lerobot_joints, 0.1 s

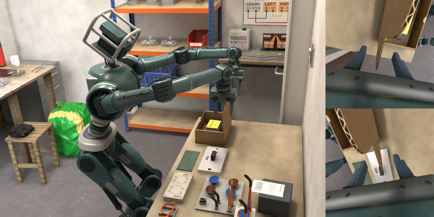R joints 111 21 -106 65 -65 86 -37, 569 -110 199, 2 11 -99, 98 -20 -1, 61. L joints 100 20 -94 41 114 -93 -77, 617 162 184, -5 -29 -95, -98 18 0, 60. Torso joints 321. Base. Camera 542 -1665 940, -15 90 -42, 99 14 -6
{"right_j1.pos": 110.6, "right_j2.pos": 20.6, "right_j3.pos": -106.1, "right_j4.pos": 65.3, "right_j5.pos": -64.9, "right_j6.pos": 85.6, "right_j7.pos": -36.8, "right_grip.pos": 55, "left_j1.pos": 100.0, "left_j2.pos": 19.7, "left_j3.pos": -94.1, "left_j4.pos": 41.4, "left_j5.pos": 113.9, "left_j6.pos": -92.9, "left_j7.pos": -77.3, "left_grip.pos": 54, "t1.pos": 321.0, "forward.pos": 0.0, "left.pos": 0.0, "turn_left.pos": 0.0}

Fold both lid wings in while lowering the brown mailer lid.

{"right_j1.pos": 110.1, "right_j2.pos": 20.8, "right_j3.pos": -106.3, "right_j4.pos": 65.9, "right_j5.pos": -65.2, "right_j6.pos": 84.9, "right_j7.pos": -36.5, "right_grip.pos": 53, "left_j1.pos": 99.4, "left_j2.pos": 20.1, "left_j3.pos": -94.0, "left_j4.pos": 42.6, "left_j5.pos": 113.5, "left_j6.pos": -92.2, "left_j7.pos": -76.7, "left_grip.pos": 52, "t1.pos": 321.2, "forward.pos": 0.1, "left.pos": 0.1, "turn_left.pos": 0.0}
